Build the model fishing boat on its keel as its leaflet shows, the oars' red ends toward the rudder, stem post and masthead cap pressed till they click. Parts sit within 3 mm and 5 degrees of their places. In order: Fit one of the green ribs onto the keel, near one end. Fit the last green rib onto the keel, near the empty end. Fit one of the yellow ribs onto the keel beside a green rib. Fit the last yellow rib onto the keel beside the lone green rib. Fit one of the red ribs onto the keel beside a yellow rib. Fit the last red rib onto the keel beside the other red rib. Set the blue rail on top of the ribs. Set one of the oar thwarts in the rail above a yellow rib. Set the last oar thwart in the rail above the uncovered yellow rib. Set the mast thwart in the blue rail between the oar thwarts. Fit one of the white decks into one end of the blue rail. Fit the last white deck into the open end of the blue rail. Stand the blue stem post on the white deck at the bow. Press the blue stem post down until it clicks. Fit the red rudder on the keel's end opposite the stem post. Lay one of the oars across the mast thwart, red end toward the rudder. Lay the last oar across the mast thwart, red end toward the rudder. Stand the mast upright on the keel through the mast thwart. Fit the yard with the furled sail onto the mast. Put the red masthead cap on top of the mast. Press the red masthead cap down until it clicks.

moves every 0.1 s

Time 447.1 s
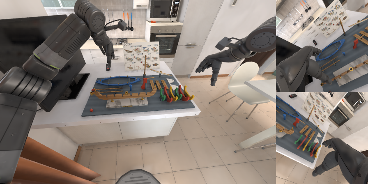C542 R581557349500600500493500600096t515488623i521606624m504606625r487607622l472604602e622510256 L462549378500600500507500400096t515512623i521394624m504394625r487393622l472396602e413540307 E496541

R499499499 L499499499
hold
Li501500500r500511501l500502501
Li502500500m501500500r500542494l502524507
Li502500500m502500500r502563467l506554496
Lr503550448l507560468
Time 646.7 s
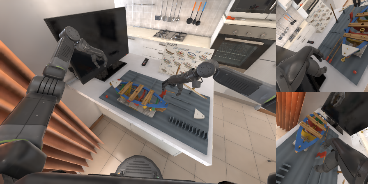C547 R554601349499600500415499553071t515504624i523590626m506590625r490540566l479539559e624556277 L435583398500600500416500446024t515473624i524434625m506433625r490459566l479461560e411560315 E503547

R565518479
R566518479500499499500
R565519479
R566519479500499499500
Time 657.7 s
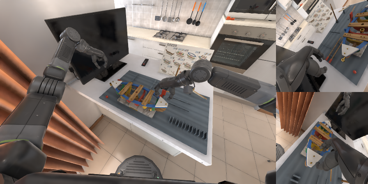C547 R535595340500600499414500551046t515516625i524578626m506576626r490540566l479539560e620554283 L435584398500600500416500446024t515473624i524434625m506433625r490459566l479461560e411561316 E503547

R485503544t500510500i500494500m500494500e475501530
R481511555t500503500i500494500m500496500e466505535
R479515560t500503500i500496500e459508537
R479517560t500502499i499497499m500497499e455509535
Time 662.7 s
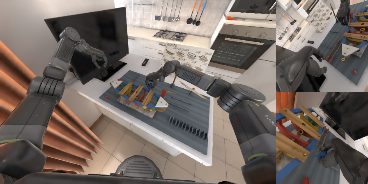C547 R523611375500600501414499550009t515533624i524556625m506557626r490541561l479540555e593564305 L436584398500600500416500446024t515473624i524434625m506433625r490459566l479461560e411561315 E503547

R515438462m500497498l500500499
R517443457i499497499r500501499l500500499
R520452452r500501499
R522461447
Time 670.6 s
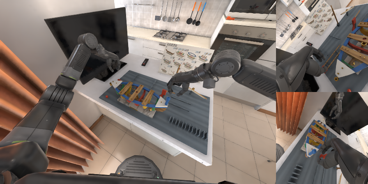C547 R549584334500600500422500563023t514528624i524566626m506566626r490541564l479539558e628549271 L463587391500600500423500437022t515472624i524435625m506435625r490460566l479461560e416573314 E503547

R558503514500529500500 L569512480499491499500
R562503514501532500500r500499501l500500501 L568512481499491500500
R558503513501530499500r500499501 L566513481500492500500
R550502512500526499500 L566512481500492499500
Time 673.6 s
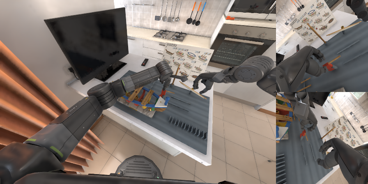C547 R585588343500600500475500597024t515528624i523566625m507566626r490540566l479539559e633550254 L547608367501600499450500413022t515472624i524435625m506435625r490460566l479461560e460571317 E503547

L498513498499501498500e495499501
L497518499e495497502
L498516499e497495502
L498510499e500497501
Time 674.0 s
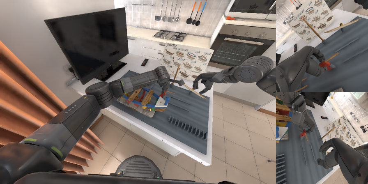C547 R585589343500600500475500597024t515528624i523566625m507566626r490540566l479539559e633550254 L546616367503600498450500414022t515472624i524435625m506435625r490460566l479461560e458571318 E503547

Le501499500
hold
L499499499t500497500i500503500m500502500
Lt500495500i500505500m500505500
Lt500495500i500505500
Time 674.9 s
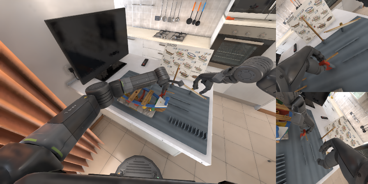C547 R585589343500600500475500597024t515528624i523566625m507566626r490540566l479539559e633550254 L546616367503600498450500414009t515466625i524442626m507442626r490460566l479461560e458571318 E503547

Lt501493498i499502499m500501499r500500498l500500498
Lr500500497
Lt501493498i499503499m499503499r500500497l501500497
Li499504499r500500497
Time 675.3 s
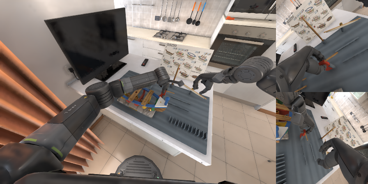C547 R585589343500600500475500597024t515528624i523566625m507566626r490540566l479539559e633550254 L546616367503600498450500414009t515465624i524442626m507441625r490460563l479461557e458571318 E503547

Lr500500497l501499498
Ll500500498
hold
L499495499r500499498l500499498
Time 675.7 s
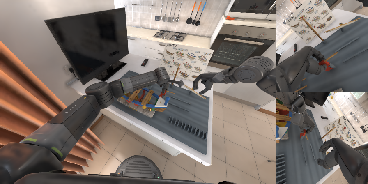C547 R585589343500600500475500597024t515528624i523566625m507566626r490540566l479539559e633550254 L546616367503600498450500414008t515465624i523442626m506441625r490460561l479460555e458571318 E503547

L499489499e500485504
L499477499e499471507
L498463499e499462508
L497450499e497457506
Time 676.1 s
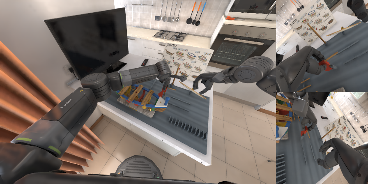C547 R585589343500600500475500597024t515528624i523566625m507566626r490540566l479539559e633550254 L546606367503600498450500414008t515465624i523442626m506441625r490459559l479459553e457561320 E503547

L494443499e495458504
L485443501e490464504
L472451504
L458462507500500501500
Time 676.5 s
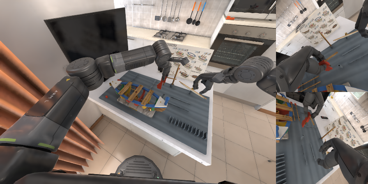C547 R585589343500600500475500597024t515528624i523566625m507566626r490540566l479539559e633550254 L538585369503600498450500414008t515465624i523442626m506441625r490459559l479459553e451546322 E503547

L445472510t500494499r500499500
L438480511
L434484512
L434484511
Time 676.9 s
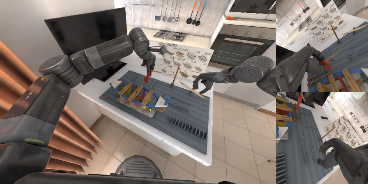C547 R585589343500600500475500597024t515528624i523566625m507566626r490540566l479539559e633550254 L514577374502600499450500414008t515465625i523442626m506441625r490458559l479459553e432544322 E503547

L434485511500500501500
L434485511
L434485512
L434485512
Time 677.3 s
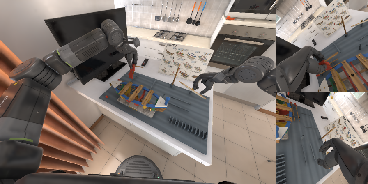C547 R585589343500600500475500597024t515528624i523566625m507566626r490540566l479539559e633550254 L487571379502600499450500414008t515465625i523442626m506441625r490458559l479459553e413545317 E503547

L433485512500500501500e463496482
L434492511e465498481
L434501512
L438514511
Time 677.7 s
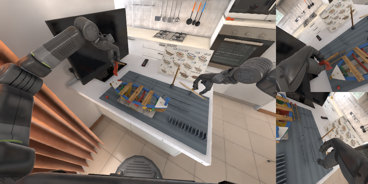C547 R585590343500600500475500597024t515528624i523566625m507566626r490540566l479539559e634550254 L461571385501600499450500413008t515465625i523442626m506441625r490458559l479459553e399546310 E503547

L444525510501500501500
L456533507
L470537505
L484539502
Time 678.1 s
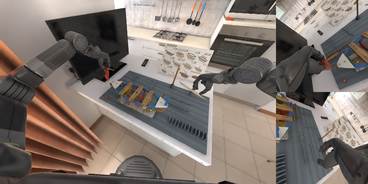C547 R585590343500600500475500597024t515528624i523566625m507566626r490540566l479539559e634550254 L445584388500600500450500414008t515465625i523442626m506441625r490458559l479459553e391552304 E503547

L494540500e495515495
L499535499
L500525499
L500514499
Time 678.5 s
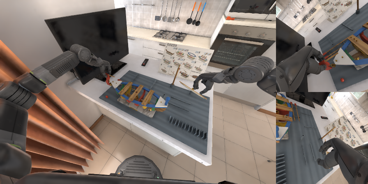C547 R585589343500600500475500597024t515528624i523566625m507566626r490540566l479539559e634550254 L444596388500600500450500414008t515465625i523442626m506441625r490458559l479459553e389557303 E503547

hold
hold
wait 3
L501501497500499499500
L503503496500498498500
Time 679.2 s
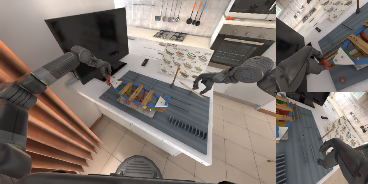C547 R585589343500600500475500597024t515528624i523566625m507566626r490540566l479539559e634550254 L445598388500600500450500413008t515465625i523442626m506441625r490458559l479459553e389558302 E503547

L502505496500498498500
L501504498
L500505499
L500504499
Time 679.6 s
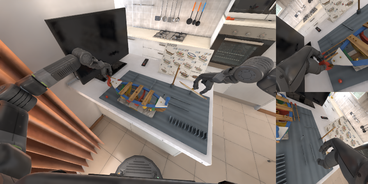C547 R585589343500600500475500597024t515528624i523566625m507566626r490540566l479539559e634550254 L446600387502600500452501412008t515465625i523442626m506441625r490458559l479459553e389559302 E503547

L499503499
hold
hold
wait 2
L500502499
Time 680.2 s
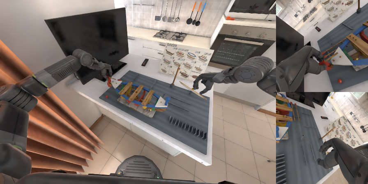C547 R585589343500600500475500597024t515528624i523566625m507566626r490540566l479539559e634550254 L445601387502600500452501412008t515465625i523442626m506441625r490458559l479459553e389560302 E503547

L500506499
L500509498t499494497
L499508499500499500500t500495499i500503499m500502500
L499505499t500498500i500501500m500501500
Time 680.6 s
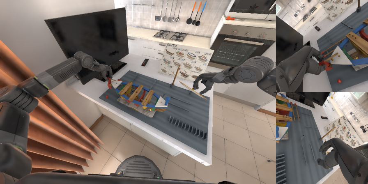C547 R585589343500600500475500597024t515528624i523566625m507566626r490540566l479539559e634550254 L445604387502600500452501412008t514465624i523442626m506441625r490458559l479459553e389561301 E503547

Lt501500501i500499500m500499500
Lt501501500i500498500
Lt501502500i500498500m500498500
Lt500503500i500497500m500497500
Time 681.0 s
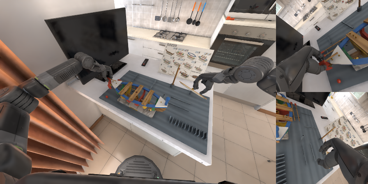C547 R585589343500600500475500597024t515528624i523566625m507566626r490540566l479539559e634550254 L445605387502600500452501412012t515467625i524440626m506440626r490458559l479459553e389561301 E503547

Lt500506500i500494500m500494500r500500501l500500501
Lm500496500r500502503l500502503
Lt500503499r500501505l500501504
Lt500500499r500501505l500501504
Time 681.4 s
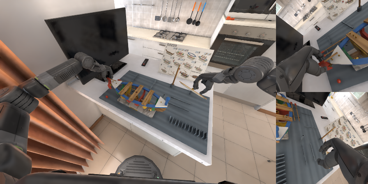C547 R585589343500600500475500597024t515528624i523566625m507566626r490540566l479539559e634550254 L445605387502600500452501412022t515472625i524435626m506435626r490460562l478460556e389561301 E503547

Lr500500502l501501502
Lr500500502l500500502
Ll500500501
Ll500500501
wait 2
L500492499
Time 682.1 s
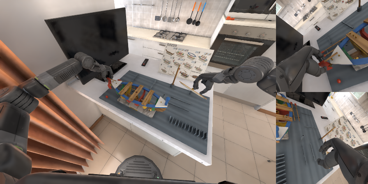C547 R585589343500600500475500597024t515528624i523566625m507566626r490540566l479539559e634550254 L445605387502600500452501412022t515472624i524434626m506435626r490460566l479461559e389561301 E503547

L500483499t500498500i500502499m500502499
L502472500t501496499i500504499r500500499l500500499
L505467501t500498500i500502500m500501500r499500500l501500500
L515477505t500498500i500501500m500501500r500500499
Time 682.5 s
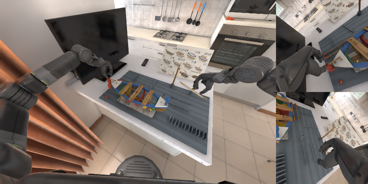C547 R585589343500600500475500597024t515528624i523566625m507566626r490540566l479539559e634550254 L447594388502600500452501412017t515469624i524437625m506436625r490460565l479461559e390558303 E503547

L526493510500501501500t500498500i500501500r500500498l500500499e520494517
L540512516t500501500i500499500r500500501l500500501e531500523
L549522521i500499500l500500501
L556530523500501500500l500500501
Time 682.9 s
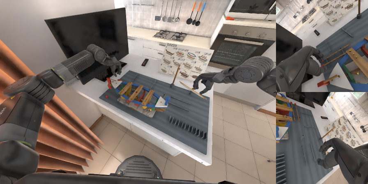C547 R585589343500600500475500597024t515528624i523566625m507566626r490540566l479539559e634550254 L464600395501600499451500413017t515469624i524437625m506437625r490460566l479461560e401558311 E503547

L557532523
L555538522501501501500
L547544519501501501500
L536551514
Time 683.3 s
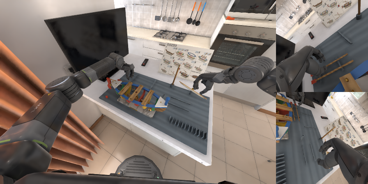C547 R585589343500600500475500597024t515528624i523566625m507566626r490540566l479539559e633550254 L485616404500600499450499414018t515470624i524437625m506437625r490460566l479461560e424564319 E503547

L523552509
L510542504
L502525501
L499511500
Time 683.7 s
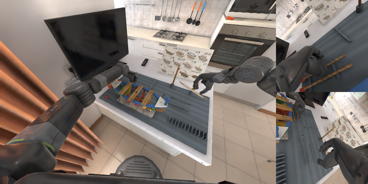C547 R585589343500600500475500597024t515528624i523566625m507566626r490540566l479539559e633550254 L489631406500600499450500413018t515470624i524437625m506437625r490460566l479461560e436572319 E503547

hold
L499500499
hold
hold
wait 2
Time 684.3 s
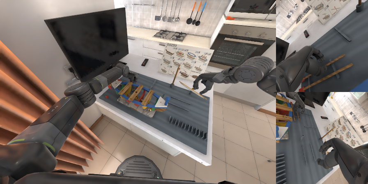C547 R585589343500600500475500597024t515528624i523566625m507566626r490540566l479539559e633550254 L490631406500600500450500413018t515470624i524437625m506437625r490460566l479461560e436572319 E503547

L498505498e500499500
L498511497501501500500
L498514498
L499513498
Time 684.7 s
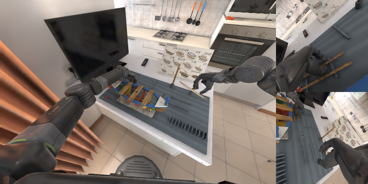C547 R585589343500600500475500597024t515528624i523566625m507566626r490540566l479539559e633550254 L489636405500600500449500414018t515470624i524437625m506437625r490460566l479461560e436573319 E503547

L499509498
hold
hold
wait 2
Lt500498500i500503500m500502500
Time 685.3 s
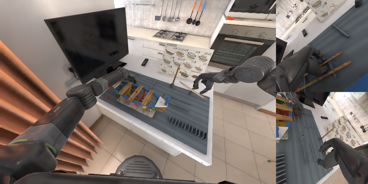C547 R585589343500600500475500597024t515528624i523566625m507566626r490540566l479539559e633550254 L489638405500600500449500414018t515470624i524437625m506437625r490460566l479461560e437574318 E503547

Lt500496500i500505500m500504500
Li500505500m500504500
Lt500496500i500505500m500504500
Lt500497500i500505500m500504500
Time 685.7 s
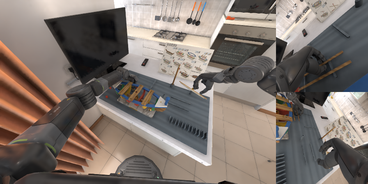C547 R585589343500600500475500597024t515528624i523566625m507566626r490540566l479539559e633550254 L489638405500600500449500414008t515465624i524443626m506442625r490460566l479461560e437574318 E503547

Lt500497500i500505500m500504500
Lt500501500i500504500m500504500
Lt500499500i500502500m501500500
L499499499t500495499i499502499m500500499r500500498l500500499
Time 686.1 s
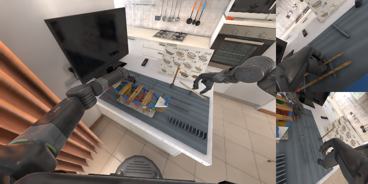C547 R585589343500600500475500597024t515528624i523566625m507566626r490540566l479539559e633550254 L489637405500600500449500414006t515466625i524446626m506444625r490460566l479461560e437574318 E503547

Lr500500497l501500498
Lt501494499i500502499m500502500r500500497l501500497
Lt501496499i500503499m500503499r500499498
Lr500499498l500499498
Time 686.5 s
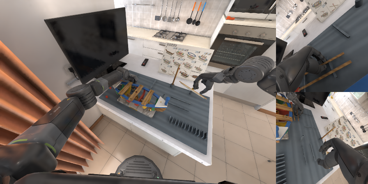C547 R585589343500600500475500597024t515528624i523566625m507566626r490540566l479539559e633550254 L489637405500600500449500414005t515465625i524445626m506444625r490459563l479461557e437574318 E503547

hold
hold
L499492499
L500483498
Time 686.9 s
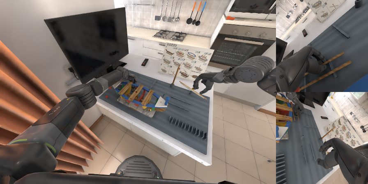C547 R585589343500600500475500597024t515528624i523566625m507566626r490540566l479539559e633550254 L489636405500600500449500414005t515465625i524446626m506444625r490459562l479460556e437574318 E503547

L502465493500499500500
L506451485
L510443474
L514444464e473475500
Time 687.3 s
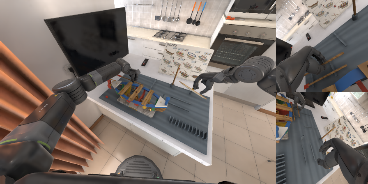C547 R585589343500600500475500597024t515528624i523566625m507566626r490540566l479539559e633550254 L493617398500600501450501413005t515465625i524446626m506444625r490459562l479460556e428567319 E503547

L518448455e477475500
L521454450
L523459448
L523460448
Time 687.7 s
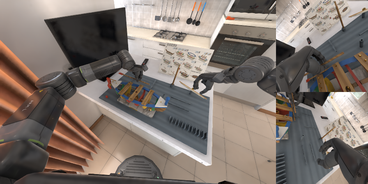C547 R585589343500600500475500597024t515528624i523566625m507566626r490540566l479539559e633550254 L501599379500600501450501413005t515465625i524446626m506444625r490459562l479460556e420559319 E503547

L521469451
L519481454
L515500463
L511513472e505504501
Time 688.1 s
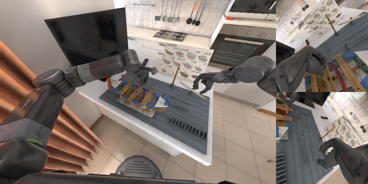C547 R585589343500600500475500597024t515528624i523566625m507566626r490540566l479539559e633550254 L509594362500600501450501413005t515465625i524446626m506444625r490459562l479460556e420556319 E503547

L506519483
L502515492499501500500
L499508497
L499502499
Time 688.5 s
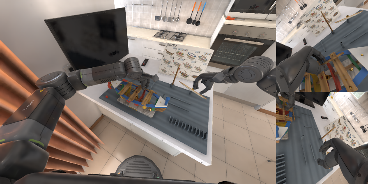C547 R585589343500600500475500597024t515528624i523566625m507566626r490540566l479539559e633550254 L510600359500600500449500414005t515465625i524446626m506444625r490459562l479460556e420558319 E503547

hold
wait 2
L499501499501498501500
L499503499501497502500
L500505499502496502500t501495499m500501500
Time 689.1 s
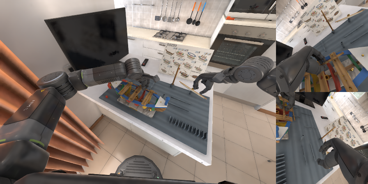C547 R585589343500600500475500597024t515528624i523566625m507566626r490540566l479539559e633550254 L510600359499600501451500413005t515465625i524446626m506444625r490459562l479460556e421559319 E503547

L500505499501497502500
L500505499
L499505499500499501500
L498505499
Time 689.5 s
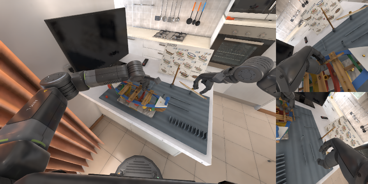C547 R585589343500600500475500597024t515528624i523566625m507566626r490540566l479539559e633550254 L510603359497600501454500411005t515465625i524445626m506444626r490459562l479460556e422560320 E503547

L498504499
hold
L499500499
hold
hold
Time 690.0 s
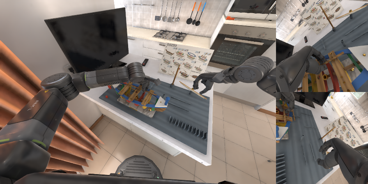C547 R585589343500600500475500597024t515528624i523566625m507566626r490540566l479539559e633550254 L510604359496600501454500411005t515465625i524445626m506444626r490459562l479460556e422560320 E503547

hold
L499500499501500501500
L499501499501499502500t501496499i499502499
L499501499t500499500i500501500m500501500
Lt500501500i500499500m500499500
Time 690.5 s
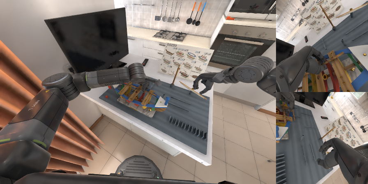C547 R585589343500600500475500597024t515528624i523566625m507566626r490540566l479539559e633550254 L510605359495600502455499411005t515465625i524445626m506444626r490459562l479460556e423560320 E503547

Lt500501500i500499500m500498500
Lt500502500i500498500m500497500
Lt500503500i500497500m500497500
Lt500505500i500493500m500495500r500500501l500500501
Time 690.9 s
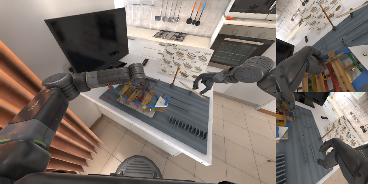C547 R585589343500600500475500597024t515528624i523566625m507566626r490540566l479539559e633550254 L510605359494600502455499411010t515467625i524443626m506441626r490459562l479460556e423560320 E503547

Lt500503500i500493500r500500502l500500502
Ll500501502
Lr500500502l500501502
Lr500500502
Li500501500
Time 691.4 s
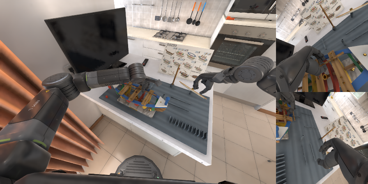C547 R585589343500600500475500597024t515528624i523566625m507566626r490540566l479539559e633550254 L510605359494600502455499411019t515470625i524436626m506437626r490459565l478461559e423560320 E503547

Lr500501501l501500501
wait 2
L499492499
L499484499
L499472499
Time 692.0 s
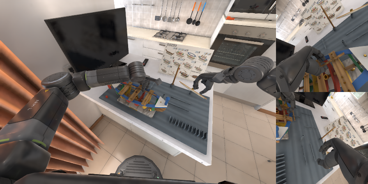C547 R585589343500600500475500597024t515528624i523566625m507566626r490540566l479539559e633550254 L510602359495600502455500411018t515470625i524437626m506437626r490460566l479461560e423559320 E503547

L497468501
L490474508e494483500
L481487518500501499500e486490497
L469499531e480501494
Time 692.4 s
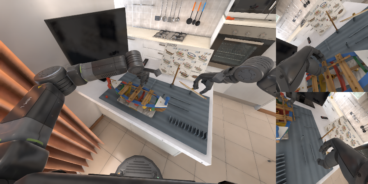C547 R585589343500600500475500597024t515528624i523566625m507566626r490540566l479539559e633550254 L507593363495600502454500411018t515470625i524437626m506437626r490460566l479461560e421553320 E503547

L460507541499502498500e479506493
L454512547
L452513550500502498500
L452516550500502498500
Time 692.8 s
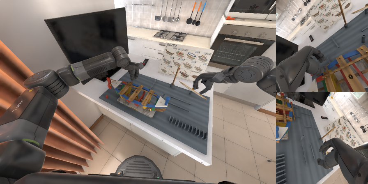C547 R585589343500600500475500597024t515528624i523566625m507566626r490540566l479539559e634550254 L490597382497600501452499412018t515470625i524437626m506437626r490460566l479461560e413556317 E503547

L454522548500502498500
L457533544500501498500
L462543539
L468554532500501499500
